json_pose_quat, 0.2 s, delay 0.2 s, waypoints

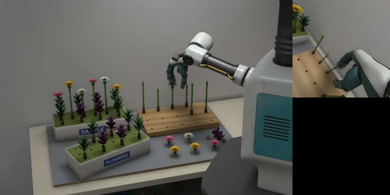R 503 -585 165, 4 -4 -100, 89 -45 6, 44, tips 15 17 124, 23 77 126, 6 76 126, -10 41 66, -22 39 59. Base. Camera -163 1013 989, 40 -79 -46, -90 -44 -2
{"arm": {"position": [0.503, -0.585, 0.165], "rotation": [0.029, 0.853, 0.522, 0.007], "gripper": 0.044, "thumb": [0.015, 0.017, 0.124], "index": [0.023, 0.077, 0.126], "middle": [0.006, 0.076, 0.126], "ring": [-0.010, 0.041, 0.066], "little": [-0.022, 0.039, 0.059]}, "base": [0.000, 0.000, 0.000]}

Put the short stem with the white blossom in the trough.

{"arm": {"position": [0.527, -0.594, 0.172], "rotation": [0.063, 0.852, 0.519, -0.027], "index": [0.024, 0.076, 0.126], "middle": [0.006, 0.077, 0.126], "little": [-0.021, 0.039, 0.060]}}
